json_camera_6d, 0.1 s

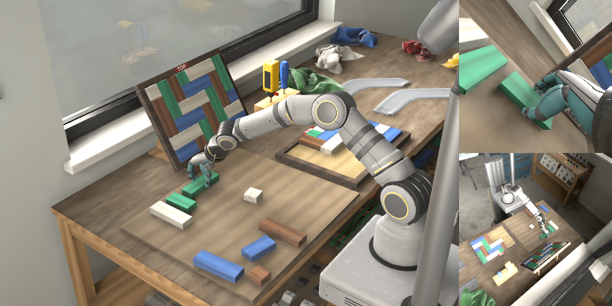R -85 85 1656, 4 85 52, -78 -30 54, 37, tips 13 15 104, 18 65 105, 3 65 105. Base. Camera 959, -3 -85 -52
{"arm": {"position": [-0.085, 0.085, 1.656], "rotation": [-0.618, 0.430, -0.658, -0.785, -0.299, 0.542], "gripper": 0.037, "thumb": [0.013, 0.015, 0.104], "index": [0.018, 0.065, 0.105], "middle": [0.003, 0.065, 0.105]}, "base": [0.000, 0.000, 0.000]}

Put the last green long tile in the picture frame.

{"arm": {"position": [-0.085, 0.084, 1.655], "rotation": [-0.618, 0.430, -0.658, -0.785, -0.299, 0.542], "gripper": 0.022, "thumb": [0.014, 0.028, 0.102], "index": [0.017, 0.056, 0.104], "middle": [0.003, 0.059, 0.104]}, "base": [0.000, 0.000, 0.000]}
